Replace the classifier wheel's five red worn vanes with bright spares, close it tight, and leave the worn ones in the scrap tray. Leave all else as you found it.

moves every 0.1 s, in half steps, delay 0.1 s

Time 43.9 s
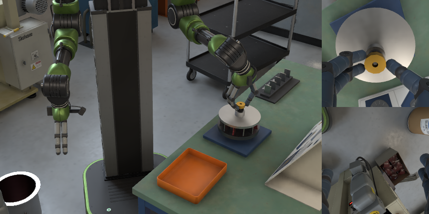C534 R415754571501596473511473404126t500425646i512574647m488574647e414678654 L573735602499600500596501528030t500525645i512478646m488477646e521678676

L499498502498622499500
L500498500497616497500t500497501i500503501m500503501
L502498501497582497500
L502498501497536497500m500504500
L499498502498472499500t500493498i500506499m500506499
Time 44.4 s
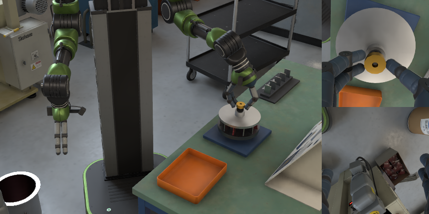C534 R415754571501596473511473404126t500425646i512574647m488574647e414678654 L573735602500600501584501446028t500523646i512478647m488478647e515677686

L499500502500424500500t500499500i500502500m500501500
L499500502500392500500
L499498502498380499500
L499498502498376499500t500499500i500502499
L501498504500376500500
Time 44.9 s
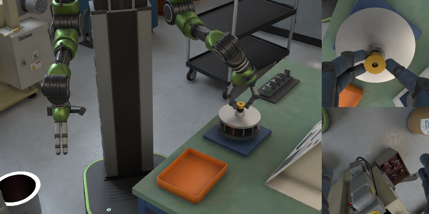C534 R415754571501596473511473404126t500425646i512574647m488574647e414678654 L573735602499600500600501492026t500523646i512479647m488480647e518678682

L499498504502376501500t500497499i500501499
L499496502502384501500t500501499i500496500m500496500
L500496500502418499500t500503499i500494500m500495500
L500498500502464501500t500504499i500494500
L499500502502528501500i500497500
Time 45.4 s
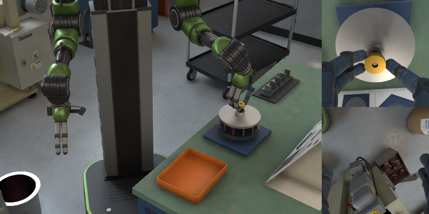C534 R415754571501596473511473404126t500425646i512574647m488574647e414678654 L573735603500600499571500570029t500524645i512478646m488477647e524678669

L499498502500578500500
L499498504500608500500
L499498502500620500500t500500501
L499498502500622500500
L500498500498624499500
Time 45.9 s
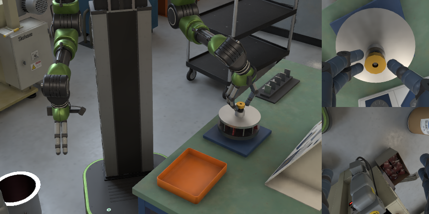C534 R415754571501596473511473404126t500425646i512574647m488574647e414678654 L573735603499600500596501528035t500527645i512475646m488475647e521678676

L500498500498622499500
L502498501497616497500t500495500i500504500m500505500
L502498501497582497500i500505500
L502498501497536497500t500495500
L499498502498472499500t500496499m500503499
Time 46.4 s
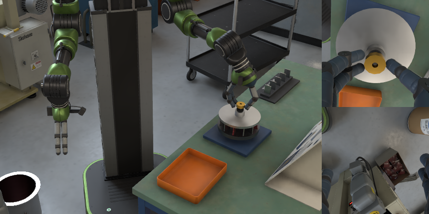C534 R415754571501596473511473404126t500425646i512574647m488574647e414678654 L573735602500600501584501446029t500523646i512477646m488478647e515677686

L499500502498424499500t500491497i500505499m500507498
L499500502500392500500t500490496i500506498m500508497
L499498502500380500500t500492497i500505498m500506498
L499498502500376500500t500493498i500504499m500504499
L499498502500376500500
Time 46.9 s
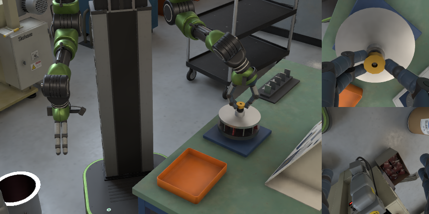C534 R415754571501596473511473404126t500425646i512574647m488574647e414678654 L573735602499600500600501492022t500520645i512480646m488481646e518678682

L499498502501376498500t500492498i500505499m500504499
L498498501502384499500t500494498i500504499
L498498501502418501500t500498500i500501500m500501500
L498498501502464501500t500501500i500499500m500499500
L499498502501526502500t500502500i500497500m500498500
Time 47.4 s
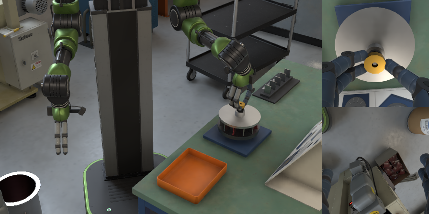C534 R415754571501596473511473404126t500425646i512574647m488574647e414678654 L573735603501600500571500570023t500521645i512480646m488481646e524678669

L499498502500576500500t500503500i500496500m500496500
L499498502500608500500
L499498502500620500500
L499498502500622500500
L500498500498622499500t500501500m500498500
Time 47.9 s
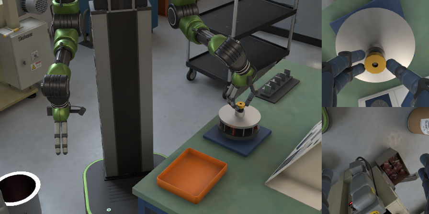C534 R415754571501596473511473404126t500425646i512574647m488574647e414678654 L573735602499600500596500528030t500524645i512476646m488477646e521678676

L500498500498622499500i500499500
L500498500496616499500t500496500i500503500m500503500
L502498501497582497500t500496499
L501498502497536497500t500485495i500511497m500511497
L499500502498472499500t500498500i500501500m500501500
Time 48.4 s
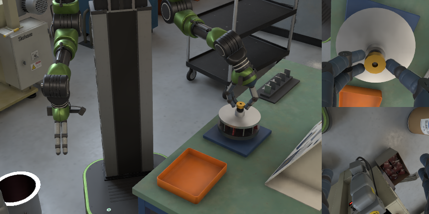C534 R415754571501596473511473404126t500425646i512574647m488574647e414678654 L573735602500600501584501446027t500522645i512478646m488478646e515677686

L499500502500422500500t500491497i500507498m500506498
L499498502500392500500t500485494i500512496m500511496
L499498504500380500500t500482493i500513496m500512496
L499498504498376499500
L499498504501376498500t500485494m500509497
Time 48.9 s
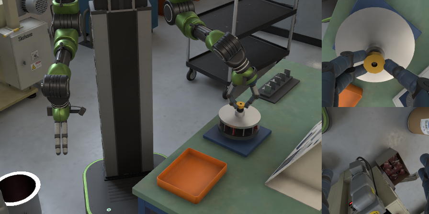C534 R415754571501596473511473404126t500425646i512574647m488574647e414678654 L573735602499600500600501492021t500520644i512480646m488482645e518678682

L497498503502376499500t500485495i500511497
L497498503502384501500t500486495m500508498
L497498503502418501500
Lt500486495i500510497
L498498501502486501500t500487496m500507498
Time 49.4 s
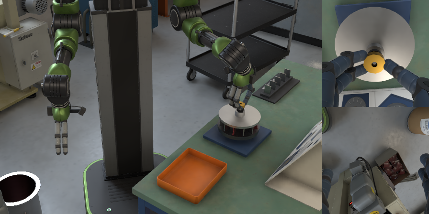C534 R415754571501596473511473404126t500425646i512574647m488574647e414678654 L573735603501600500569500572021t500520644i512480646m488482645e525678668

Lt500488496i500509497
hold
Lt500491497i500507498m500505498
Lt500497499i500502499m500502499
L498498501499508502500t500501500i500499500m500499500
L498498501499542502500t500502500i500498500m500498500
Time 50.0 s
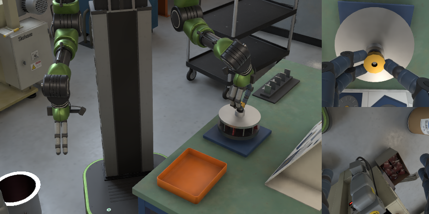C534 R415754571501596473511473404126t500425646i512574647m488574647e414678654 L573735603500600500567499574023t500521645i512479646m488482645e525678668

L498500501500580500500t500503500i500497500m500497500
L498500501498608499500m500497500
L499498502498618499500i500499500
L499498502498622499500
L500498500499622498500
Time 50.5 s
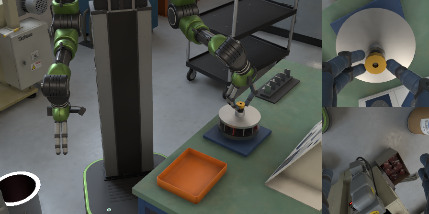C534 R415754571501596473511473404126t500425646i512574647m488574647e414678654 L573735602499600500598501519030t500524645i512476646m488479646e520678679

L500498500499622498500m500499500
L502498501497616497500t500498501i500503501m500502501
L502498501496582499500t500497501i500504501
L502498501496536499500t500501501i500499501m500499501
L499498502498472499500t500492497i500506498m500506498
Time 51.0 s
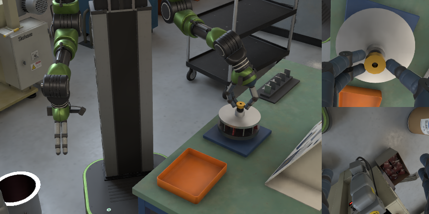C534 R415754571501596473511473404126t500425646i512574647m488574647e414678654 L573735602500600501584501446028t500523645i512478647m488479646e515677686

L499498502500422500500t500485494i500511496m500511496
L499498502500392500500t500483494i500513496m500513496
L499496502500380500500t500483494i500512497
L499494504501376498500m500511497
L499494504501376498500
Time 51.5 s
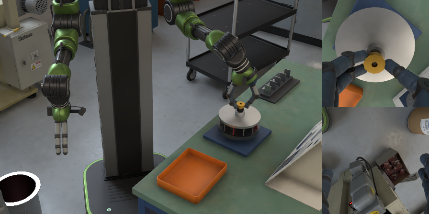C534 R415754571501596473511473404126t500425646i512574647m488574647e414678654 L573735602499600500600501501022t500521644i512481646m488482646e520678679

L499494504501376498500t500485495i500510497m500510497
L497494503500384500500t500487496i500509497m500509497
L498492501502418501500t500488496i500508497m500508497
L498488501502456501500t500489497i500507498m500507498
Li500506498m500506498
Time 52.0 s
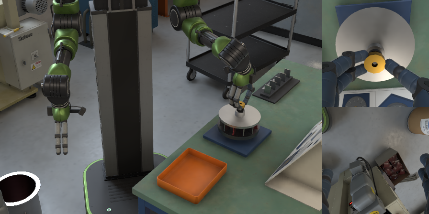C534 R415754571501596473511473404126t500425646i512574647m488574647e414678654 L573735603500600499571500570023t500521645i512481646m488482646e524678669

Lt500490497
Lt500491497i500505498m500505498
Lt500493498i500504499m500504499
Lt500494498i500503499m500503499
L498498501
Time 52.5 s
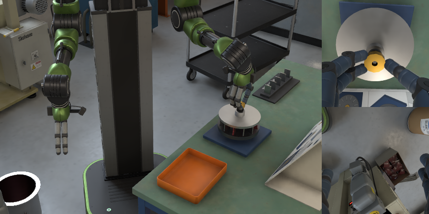C534 R415754571501596473511473404126t500425646i512574647m488574647e414678654 L573734603500600500567500575023t500522645i512481647m488481646e525678668

hold
hold
Lm500503499
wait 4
Lt500494498
L498496501t500497499i500501499m500501499
L498494501500508500500t500501500i500499500m500499500
L498494501500542500500t500502500i500498500m500498500
L499496502500580500500t500503500i500497500m500497500
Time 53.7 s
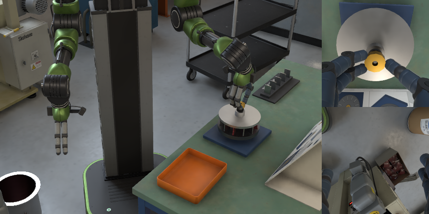C534 R415754571501596473511473404126t500425646i512574647m488574647e414678654 L573734602500600500569500573026t500523646i512480646m488481646e525678668

L499500502500608500500t500503500i500496500m500496500
L499500502500618500500i500496500m500496500
L499500502499622498500t500501500
L501500502499622498500m500498500
L501502502498622499500
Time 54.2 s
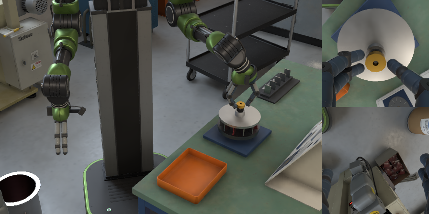C534 R415754571501596473511473404126t500425646i512574647m488574647e414678654 L572734602499600501600501501034t500526646i512475647m488476646e520678679

L502502501498616499500t500496500i500504500m500503500
L502502501496580499500t500495500i500505500m500504500
L502502501497534497500t500495500
L499502502498472499500t500496499i500503499
L498502501500424500500t500489496i500508497m500508498
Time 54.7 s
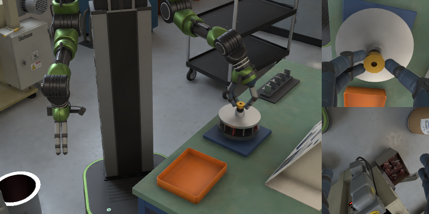C534 R415754571501596473511473404126t500425646i512574647m488574647e414678654 L573735602500600500583500444026t500522646i512479647m488479646e515677686

L499500502500392500500t500483493i500513496m500513496
L499498502498380499500t500485494i500511497m500511497
L499496502499376498500
L499496502501376498500
L499496502502376501500t500488496i500510497m500508497
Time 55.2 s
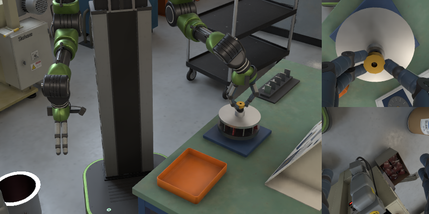C534 R415754571501596473511473404126t500425646i512574647m488574647e414678654 L573735602500600499598500520021t500520644i512481646m488482646e519678680

L499496502502384501500
L499492502502418501500t500489496i500509497
L498490501502456501500t500489497m500507498
L498490501t500490497
Lt500492498i500507498m500505499
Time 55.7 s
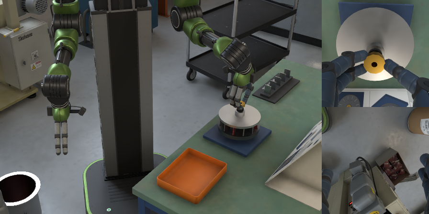C534 R415754571501596473511473404126t500425646i512574647m488574647e414678654 L573734603500600500567500574022t500520644i512481646m488481646e525678668

Lt500493498i500506499m500504499
Lt500494499i500505499
Lm500504499
Lm500503499
L499488502t500494498i500505498
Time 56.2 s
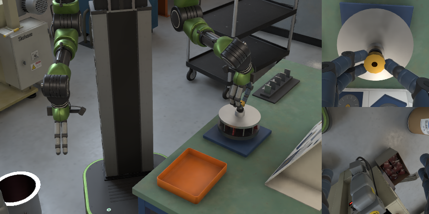C534 R415754571501596473511473404126t500425646i512574647m488574647e414678654 L573734603500600500567500574023t500521645i512481646m488481646e525678668

L499476502498500499500t500495498i500504498
L503458505495502496500i500503499m500502499
L509452507491504493500t500496499
L527466514497510497500t500494499i500505499m500504499
L548492520504516501500t500492498i500508498m500506498
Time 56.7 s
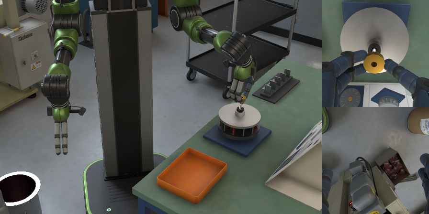C534 R415754571501596473511473404126t500425646i512574647m488574647e414678654 L574727603502600497568501573023t500520645i512480646m488480646e524678669

L571530528507524504500t500491497m500507498
L587560532505530504500i500509497
L596580537502534501500i500508497
L599588538501536498500t500493498m500506498
L599592540499536498500i500507498
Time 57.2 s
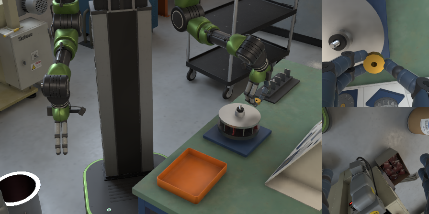C534 R415754571501596473511473404126t500425646i512574647m488574647e414678654 L590737609499600500581501559022t500520645i512480646m488481646e526678669

L597592539499536498500
L591590538499534498500
L584584534499530498500m500505498
L563572526499524498500
L543558518499516498500
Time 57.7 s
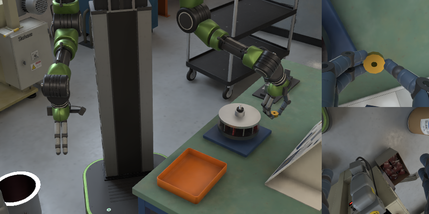C534 R415754571501596473511473404126t500425646i512574647m488574647e414678654 L610756616499600500593501537022t500520645i512480646m488481646e531678666

L520546510
L507540504501504498500
L501536502
L499530502
L498520501
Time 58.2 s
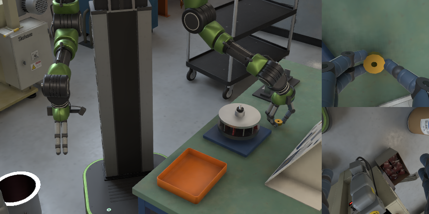C534 R415754571501596473511473404126t500425646i512574647m488574647e414678654 L615767618500600500595500531022t500520645i512480646m488481646e537677662

hold
hold
hold
Lt500494498i500506498m500505499
L499500502498498499500t500498500i500502500m500502500
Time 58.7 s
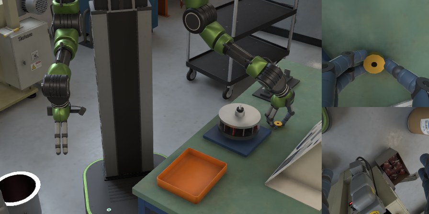C534 R415754571501596473511473404126t500425646i512574647m488574647e414678654 L614768618500600500595500531022t500520645i512480646m488481646e537676662

Lt500501500i500499500m500499500
L499498502498500499500t500502500i500498500m500498500
L499484502t500503500i500496500m500496500
L498466501t500504500i500496500m500495500
L494436500t500508500i500493500m500492500
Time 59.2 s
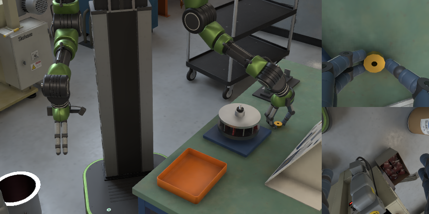C534 R415754571501596473511473404126t500425646i512574647m488574647e414678654 L615766618500600499595500532029t500523645i512477646m488477646e536677663

L484412498500502500500t500505500i500497500m500496500
L467394491500508500500t500507500i500494500m500494500
L447390483502512501500
L424394475500516500500
L409404469500520500500
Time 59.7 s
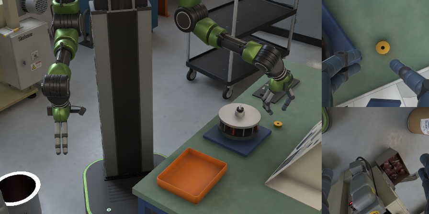C534 R415754571501596473511473404126t500425646i512574647m488574647e414678654 L609747616501600500596499527044t500531645i512470647m488470646e529678668

L398414465499522502500
L392422462501524502500
L388430461501524502500
L390438461499524502500
L401458466499522502500
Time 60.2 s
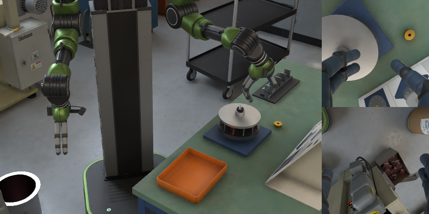C534 R415754571501596473511473404126t500425646i512574647m488574647e414678654 L587730608501600500599499511046t500532645i512469647m488469646e520678676

L418480473499518502500
L445506483499512502500
L468520489499508502500
L487520496
hold
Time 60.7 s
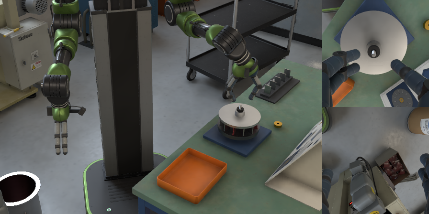C534 R415754571501596473511473404126t500425646i512574647m488574647e414678654 L573729603500600500600500500046t500532645i512469647m488469646e519678681

hold
hold
hold
L499516502
L499534502
L501552502
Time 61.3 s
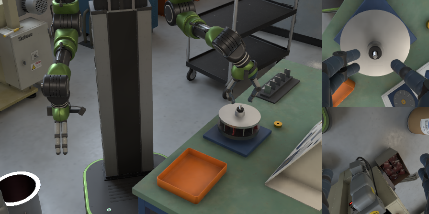C534 R415754571501596473511473404126t500425646i512574647m488574647e414678654 L573730603500600500600500500046t500532645i512469647m488469646e519678681

L501558502
L501556502500498500500
L499546502t500496500i500504500m500503500
L499528502t500488500i500512500m500511500
Lt500488500
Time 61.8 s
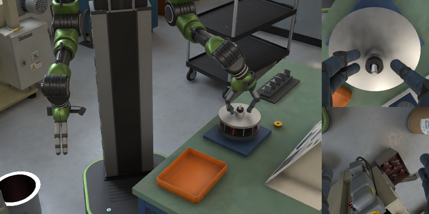C534 R415754571501596473511473404126t500425646i512574647m488574647e414678654 L573742603500600500600500501043t500531645i512471647m488470646e519678681

Lt500498500i500501500m500501500
Lt500493497i500505498m500505499
Lt500480491i500515494m500514495
Lt500469484i500525490m500524491
Lt500469484i500524490m500523490
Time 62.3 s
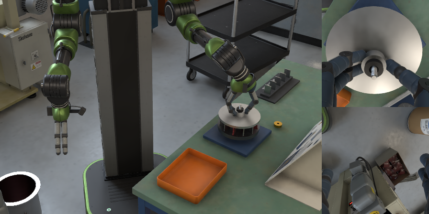C534 R415754571501596473511473404126t500425646i512574647m488574647e414678654 L573743603500600500600500501026t500522644i512478646m488478646e519678681

L498496501i500525490m500524491
L498486501t500475489i500521492m500519493
L498476501t500478491i500519493m500517494
L498460501t500475489i500522492m500520493
L498450501t500472487i500524491m500522492
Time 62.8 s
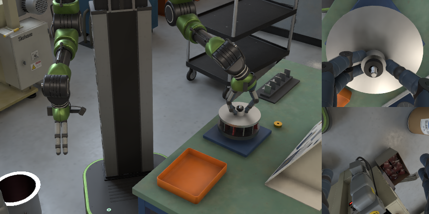C534 R415754571501596473511473404126t500425646i512574647m488574647e414678654 L573741603500600500600500501025t500521644i512478646m488479645e519678681

L499444502t500470486i500526490m500523491
L499440502
L499440504m500524490
L502444507t500471486i500526489
L511456526500498500500
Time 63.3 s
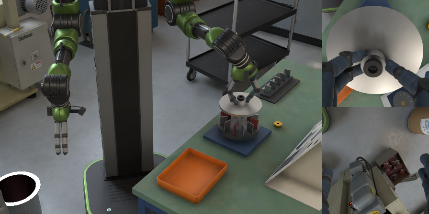C534 R415754571501596473511473404126t500425646i512574647m488574647e414678654 L573729603500600500600500501025t500520644i512478646m488479646e519678681

L526468549500496500500
L537482575500492500500
L546492590500490500500
L550500597500490500500
L551504599500490500500
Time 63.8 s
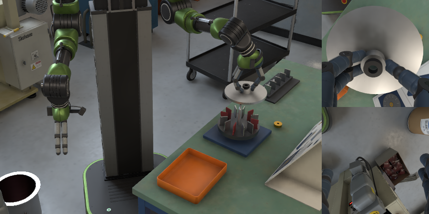C534 R415754571501596473511473404126t500425646i512574647m488574647e414678654 L580725615500600500600500505025t500520644i512478646m488479646e515678685

L549510599501490498500
L550516597501490498500
L547532592501490498500
L543548585501492498500
L535568570501494498500
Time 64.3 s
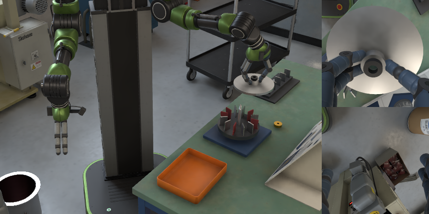C534 R415754571501596473511473404126t500425646i512574647m488574647e414678654 L592730637500600499599501513025t500520644i512478646m488479646e505676687

L525582551501496498500
L514586531
L506584514
L501580504
L499576502
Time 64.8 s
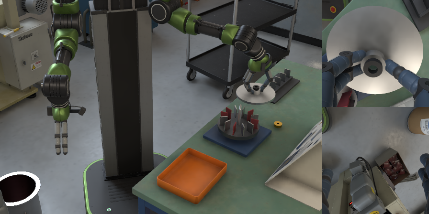C534 R415754571501596473511473404126t500425646i512574647m488574647e414678654 L595747644500600499599500515025t500520644i512478646m488479646e504676685

L498570501500498500500
L498564501
L500554500
L499542502
L499524502
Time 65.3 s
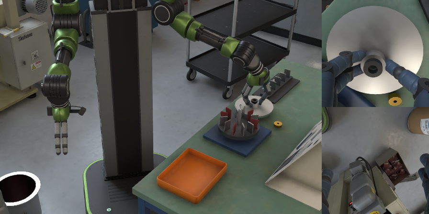C534 R415754571501596473511473404126t500425646i512574647m488574647e414678654 L595761644500600500599500516025t500520644i512478646m488479646e507677683

hold
hold
hold
L499500502
L499504502501500502500t500472487i500527489
L499508502501500504500
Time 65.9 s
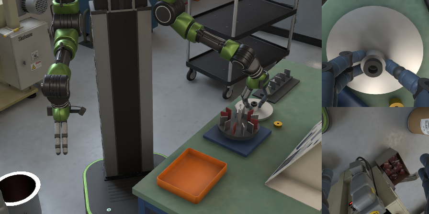C534 R415754571501596473511473404126t500425646i512574647m488574647e414678654 L595764644500600500599500516025t500520644i512478646m488479646e508677682

L500510500t500478491i500521492m500519493
L499506502499500504500t500492498i500507498m500507498
Lt500501500i500499500m500499500
Lt500502500i500498500m500498500
L499498502t500503500i500497500m500497500
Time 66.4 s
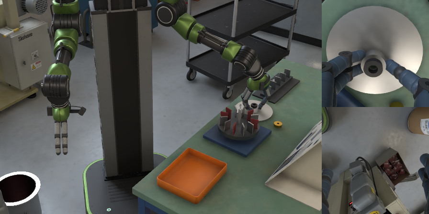C534 R415754571501596473511473404126t500425646i512574647m488574647e414678654 L595766644497600500599503516028t500522644i512477646m488477646e510677681

Lt500503500i500496500m500496500
L499494502t500506500i500495500m500494500
L499482502t500506501
L498468501i500497500
L496452499
L491442493500498500500t500497500i500504500m500504500
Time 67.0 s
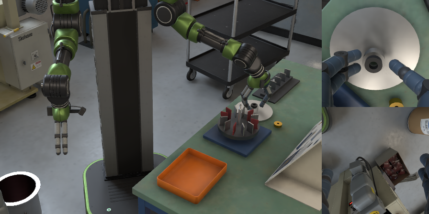C534 R415754571501596473511473404126t500425646i512574647m488574647e414678654 L595762644497600500599503516042t500530645i512471646m488471646e509677682

L475438478499490502500t500489500i500511500m500511500
L453440460499480502500i500511500
L430444437497470503500t500489500i500512500m500511500
L416446423496464505500t500498500i500502500m500502500
L408448414496462505500t500488495i500510497m500510497
